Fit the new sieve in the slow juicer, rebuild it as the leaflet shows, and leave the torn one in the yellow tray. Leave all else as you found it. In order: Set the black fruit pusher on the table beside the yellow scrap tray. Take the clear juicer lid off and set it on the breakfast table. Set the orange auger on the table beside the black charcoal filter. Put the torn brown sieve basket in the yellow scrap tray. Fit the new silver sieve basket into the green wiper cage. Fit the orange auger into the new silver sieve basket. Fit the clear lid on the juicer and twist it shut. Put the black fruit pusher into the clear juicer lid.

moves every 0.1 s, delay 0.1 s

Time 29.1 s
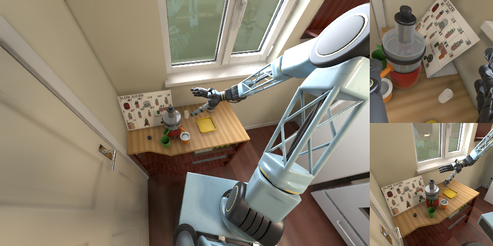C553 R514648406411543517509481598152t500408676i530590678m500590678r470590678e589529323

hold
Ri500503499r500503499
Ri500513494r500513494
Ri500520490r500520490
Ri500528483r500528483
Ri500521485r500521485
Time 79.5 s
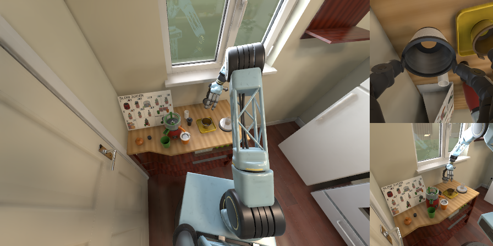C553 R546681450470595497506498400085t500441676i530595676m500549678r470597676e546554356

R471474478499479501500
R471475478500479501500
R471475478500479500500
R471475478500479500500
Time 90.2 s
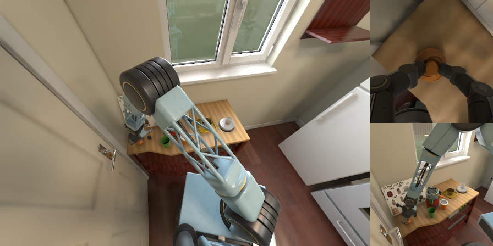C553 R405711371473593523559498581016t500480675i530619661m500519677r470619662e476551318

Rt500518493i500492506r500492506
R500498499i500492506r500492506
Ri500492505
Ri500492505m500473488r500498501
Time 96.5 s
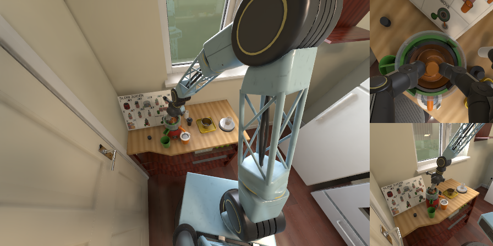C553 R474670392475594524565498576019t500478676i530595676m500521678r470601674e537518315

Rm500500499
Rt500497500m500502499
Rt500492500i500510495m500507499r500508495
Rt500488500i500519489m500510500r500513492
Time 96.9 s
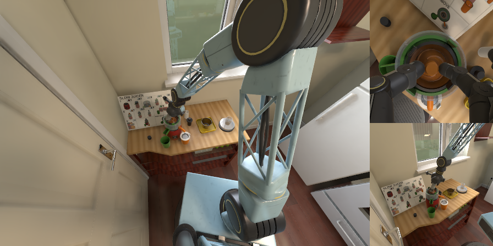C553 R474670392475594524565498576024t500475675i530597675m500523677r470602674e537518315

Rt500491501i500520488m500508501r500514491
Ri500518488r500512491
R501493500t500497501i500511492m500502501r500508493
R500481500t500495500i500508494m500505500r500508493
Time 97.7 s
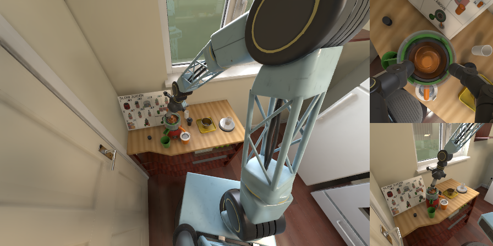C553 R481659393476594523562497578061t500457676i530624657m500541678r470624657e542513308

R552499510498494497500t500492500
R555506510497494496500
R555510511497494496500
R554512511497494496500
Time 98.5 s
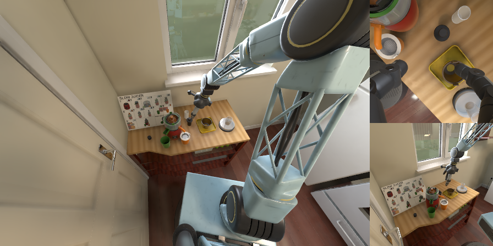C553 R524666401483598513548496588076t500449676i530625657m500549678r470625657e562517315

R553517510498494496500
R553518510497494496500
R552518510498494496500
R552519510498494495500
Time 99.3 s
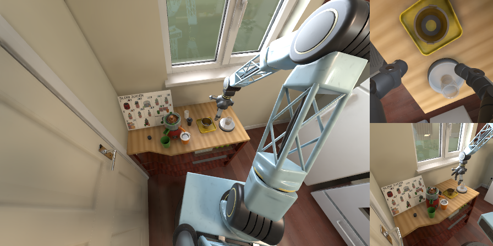C553 R566681409493600504531498595076t500449676i530625657m500549678r470625657e579528327

R551520510498494496500
R551520509498494495500
R546518509499495496500
R538516507499496496500
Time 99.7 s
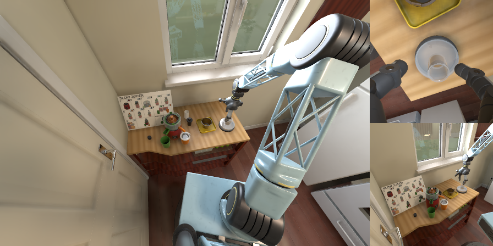C553 R587689413498600501523500597076t500449676i530625657m500549678r470624657e587536333

R525511505499497497500
R511505502e506505503
hold
hold
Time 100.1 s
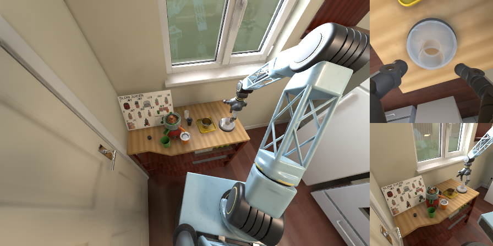C553 R593692414500600500520500598076t500449676i530625657m500549678r470624657e590539335

hold
hold
hold
R500508501t500504500m500497500
R500517501t500505500m500495500
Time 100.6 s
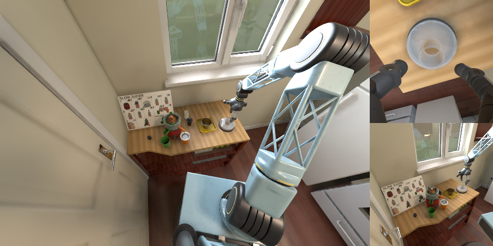C553 R593692414500600500520500598076t500449676i530625657m500549678r470624657e590539336

R500523500t500505500m500495500
R500523500t500505500m500495500
R499520500t500505500m500495500
R500517500t500505500m500495500
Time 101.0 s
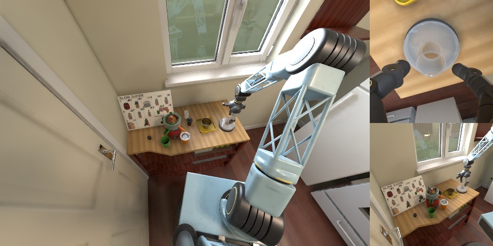C553 R593701414500600500520500598065t500455676i530625657m500543678r470624657e591544340

R500510500t500505500m500495500
Rt500505500m500495500
Rt500505500m500495500
Rt500505500m500495500
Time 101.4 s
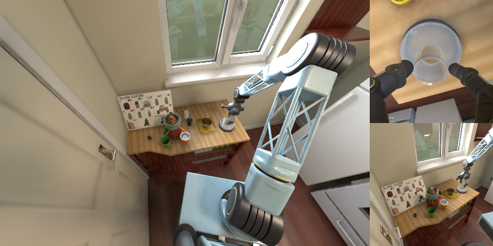C553 R593704414500600500520500598054t500460676i530625657m500537678r470624657e591546342

Rt500506500m500495500
Rt500501500m500495500
Rt500506499i500499501m500491498
Rt500520494i500495504m500470489r500495504
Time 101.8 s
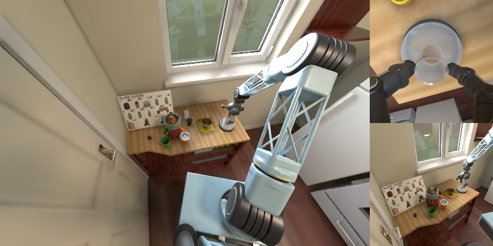C553 R593704414500600500520500598046t500463676i530625657m500533678r470624657e591546342

Rt500534487i500493506m500453477r500493506
Rt500537484i500493506m500448473r500493506
Rt500537485i500492506m500448473r500492506
R500494500i500492506m500447473r500492506
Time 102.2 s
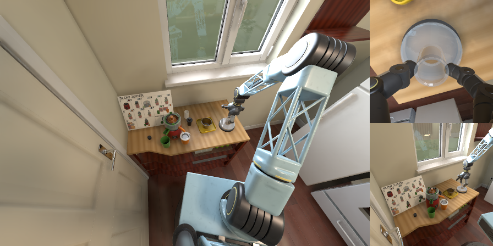C553 R593704414500600500520500598042t500466675i530617664m500532677r470617664e591546342

R500484500i500492506r500492506
R500475500i500492505r500492505
R500473500i500492505r500492505
R500479500
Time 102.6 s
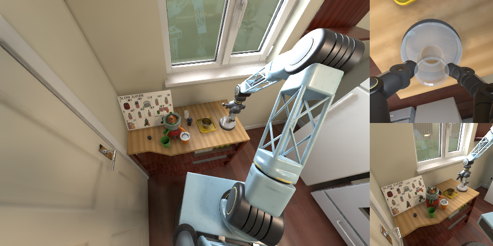C553 R593696414500600500520500598042t500466675i530606671m500532677r470606671e590541338

R500489500i500494503r500493504
hold
Ri500496502
Ri500495502r500497501
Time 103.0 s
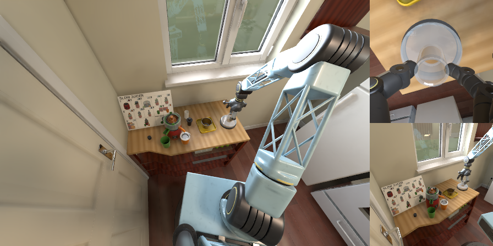C553 R593694414500600500520500598042t500466675i530600674m500532677r470600674e590540336

hold
Ri500496502r500498501
Ri500497501r500497501
R500500500
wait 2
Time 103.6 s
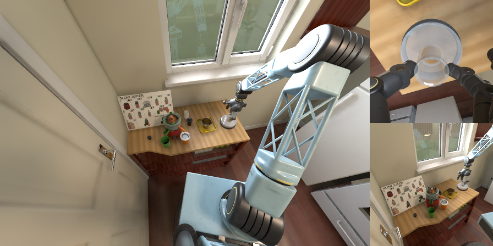C553 R593694414500600500520500598042t500466675i530594676m500532677r470595676e590540336

hold
R495488499500499500500
R489476498500498500500
R476464496500497500500
R465461493500496500500
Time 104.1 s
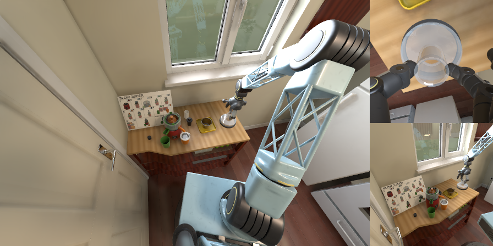C553 R589686413500600500518500598042t500466675i530594676m500532677r470595676e587535333

R457461492500496500500
R454463491500496500500
R452466491499496500500
R451468491499496500500e480483482
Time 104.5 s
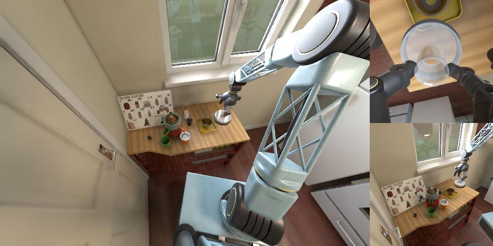C553 R571671410501600500513499599042t500466675i530594676m500532677r470595676e577525324

R450470491500496501500
R449471491500496501500
R448472491499496500500
R447474491499496500500
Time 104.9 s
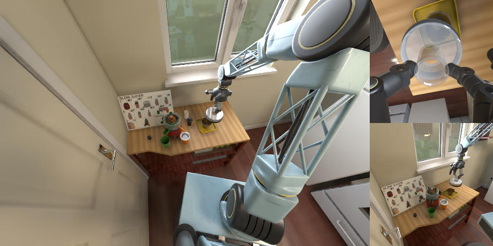C553 R550659406500600500507500600042t500466675i530594676m500532677r470595676e568519317

R447475490500496500500
R448475490500496501500
R447476490499496501500
R446478491499496500500
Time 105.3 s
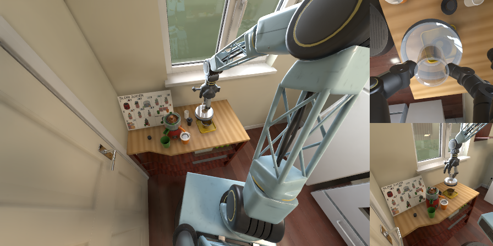C553 R529650402500600500502500600042t500466675i530594676m500532677r470595676e560515312

R445479491500496500500
R445479490500496500500
R445481489500496501500
R445483490500496501500
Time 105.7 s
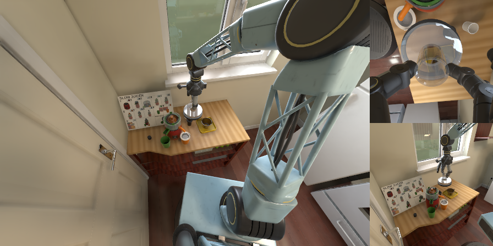C553 R506641398500600500496500600042t500466675i530594676m500532677r470595676e552514310

R444485490500496500500e485502504
R443488490500496500500
R445495491499496501500
R450502491499496501500
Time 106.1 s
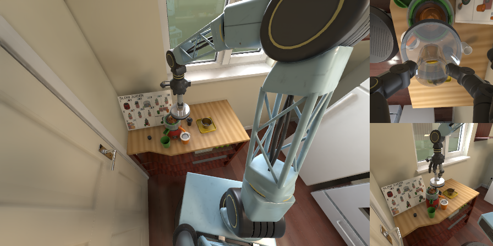C553 R484637395500600500491500600042t500466675i530594676m500532677r470595676e545515312

R465510493
R480514496501498500500
R494510499
R499504499
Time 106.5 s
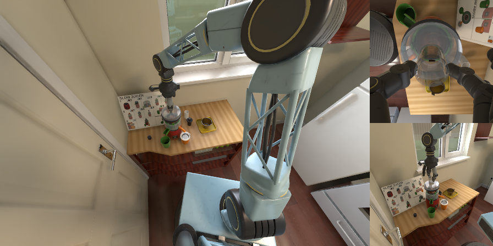C553 R474641393501600500487500599042t500466675i530594676m500532677r470595676e541518316

hold
hold
hold
R501510501
R501520501499500501500
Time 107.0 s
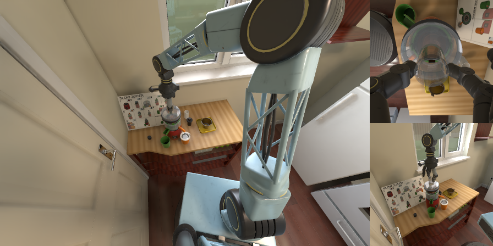C553 R474642393500600501487500599042t500466675i530594676m500532677r470595676e541518317

R500524501
R500519500
R500515499
R501513499
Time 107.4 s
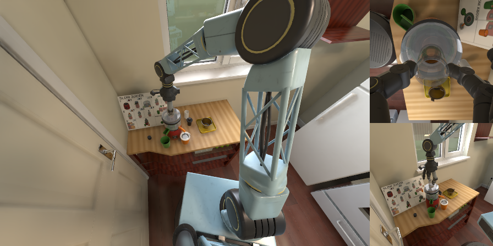C553 R474650393500600499487501599042t500466675i530594676m500532677r470595676e540521321

R500508500
hold
hold
R498501501
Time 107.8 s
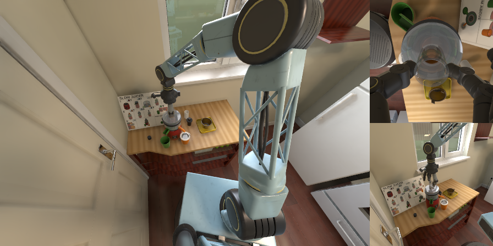C553 R474653393500600500487500599042t500466675i530594676m500532677r470595676e539521321

R498501501500500500500
R498501501500504500500
R498501501500510500500
R498501501500520500500
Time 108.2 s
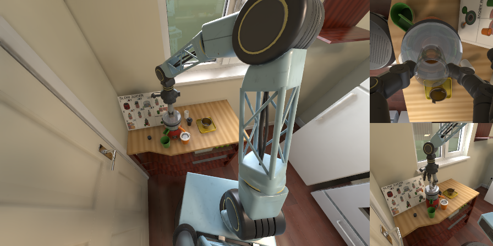C553 R474653393500600500493500600042t500466675i530594676m500531677r470595676e539521321

R498501501499531500500
R498501501499540500500
R498501501500545500500e488499494
R498501501500547499500
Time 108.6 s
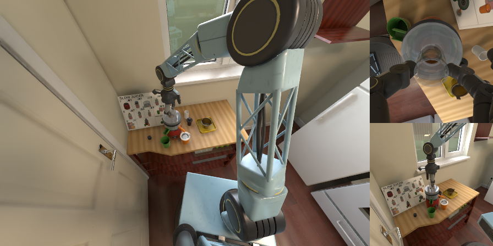C553 R474653393500600500542500591042t500466675i530594676m500531677r470595676e535520318

R498500501499548500500
R498500502499548500500
R499500502500547500500
R499500502500543500500
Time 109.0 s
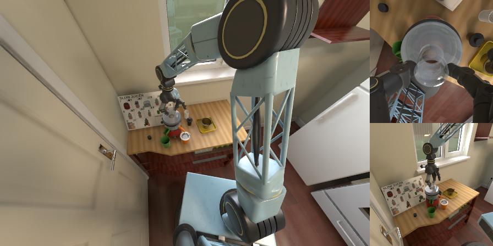C553 R474653392500600500588500547042t500466675i530594676m500532677r470595676e529519315

R499499502500538500500
R499499502500532500500
R500499502500525500500
R500499502500516500500
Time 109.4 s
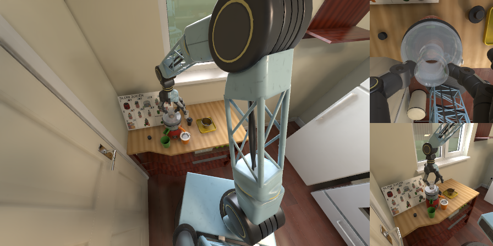C553 R474653392500600500600500505042t500466675i530594676m500532677r470595676e525519313

R500499502500509500500
hold
hold
R500499502500509501500
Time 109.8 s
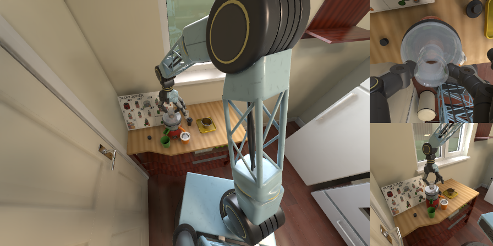C553 R474653392500600500600500500042t500466675i530594676m500532677r470595676e525519313

R500499502500514501500
R500499501500513500500
hold
hold
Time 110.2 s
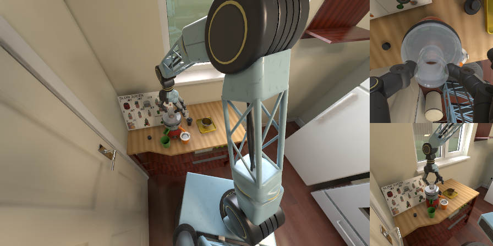C553 R474653393500600500600500491042t500466675i530594676m500532677r470595676e524519312

hold
Rt500519495m500471490
R500498500t500501500m500499500
Rt500499500m500500501
Rm500500499
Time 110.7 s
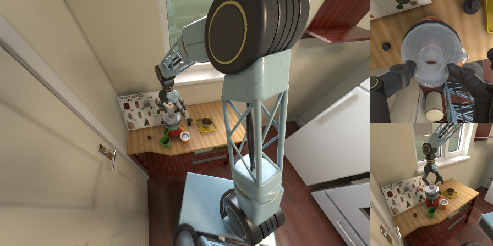C553 R474653393500600500599500489046t500465676i530594676m500534678r470595676e524519312

Rt500500499m500499499
Rt500500499m500500499
Rt500496500i500502499m500503500r500502499
Rt500490500i500515492m500508500r500515492
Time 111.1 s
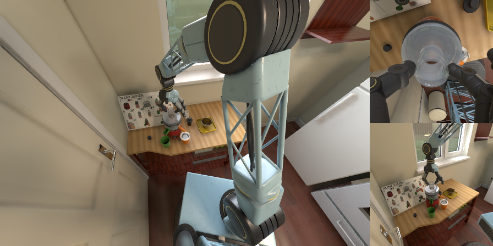C553 R474653393500600500599500487049t500463675i530594676m500536678r470595676e524519312

Rt500487500i500520489m500512500r500520489
Ri500517490r500520488
Rt500494500i500514490r500515489
Ri500511491r500510492
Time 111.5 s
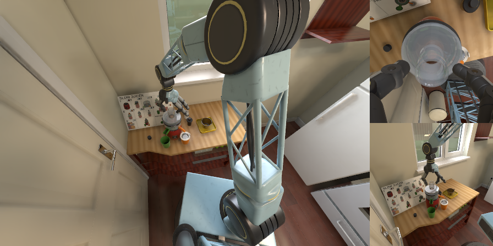C553 R474653393500600500599500487072t500452675i530615665m500547678r470619662e524519312

R501493500t500505501i500510492m500496501r500506495
R501481500m500495500
R501475497500499500500m500495500
R502479490501497500500t500505500m500495500
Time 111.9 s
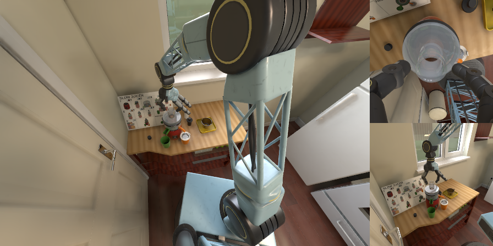C553 R474647392500600500599500487064t500456676i530624657m500543678r470623659e525517309

R505487479502494501500t500505500m500495500
R509492467504491501500t500504499i500499501m500494499r500501499
R514494456505489501500t500515497i500495504m500478495r500498501
R517496450505486501500t500502500i500501500m500497500r500502498
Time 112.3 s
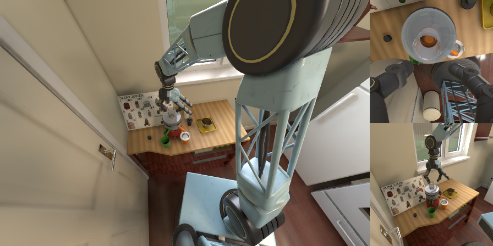C553 R477643381498600505600502499048t500462675i530623658m500533677r470622660e530510297

R521498448505485501500t500498501m500505502r500504496
R527499449506485501500m500510502r500503497
R533504455506485501500r500505496
R541510464505485501500m500502500
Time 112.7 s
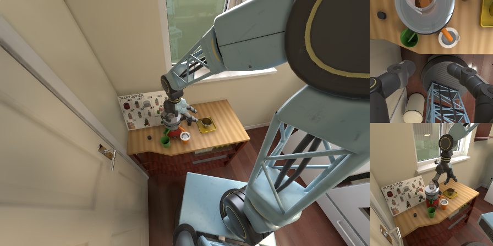C553 R487643361495599513598502520052t500461676i530625656m500537678r470620661e540503277

R544519483505485502500r500505496
R543526503505485502500r500504496
R537531522505485501500r500502498
R528533534506485501500
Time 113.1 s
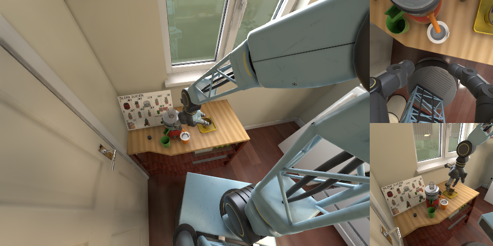C553 R503653360489598519591503541053t500460676i530625656m500537678r470625657e544503275

R521533540506485501500
R516532541506485501500
R511532543506486501500
R507532545507487502500
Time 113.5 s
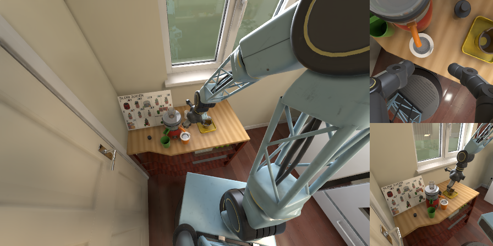C553 R510666376483596523581500559053t500460676i530625656m500537678r470625656e546508295

R504532546506489502500
R501533547
R498533547
R495533547
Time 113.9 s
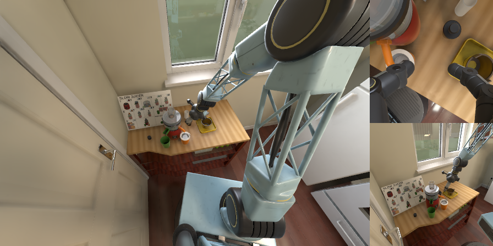C553 R512679395480595526575498567054t500460676i530625656m500537678r470625656e551518318

R495531545
R494529542
R494524534
R494516523
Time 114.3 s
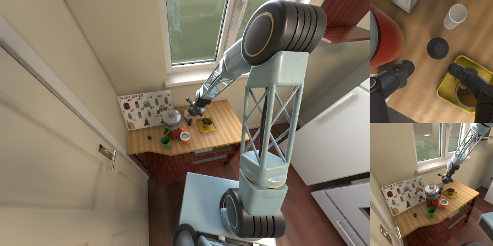C553 R510691411480595525575498566054t500460676i530625656m500537678r470625656e549530334

R496510515
R497507511
R498506509
R498504505
